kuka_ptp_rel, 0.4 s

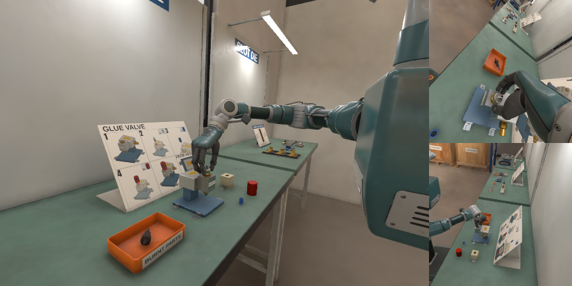R joints 90 56 -88 105 111 -61 -36, 498 -105 138, 0 0 -100, 17 99 0, 31, tips 15 24 124, 24 70 125, 7 69 125, -10 39 65, -22 39 59. Torso joints 642. Base. Camera 157 412 339, 51 -84 -18, -85 -53 5

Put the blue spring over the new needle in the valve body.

PTP_REL {A1 5.14, A2 1.62, A3 0.50, A4 0.97, A5 3.54, A6 -3.73, A7 1.15}
GRIP(30.4)
SET_torso({t1 -1.7})
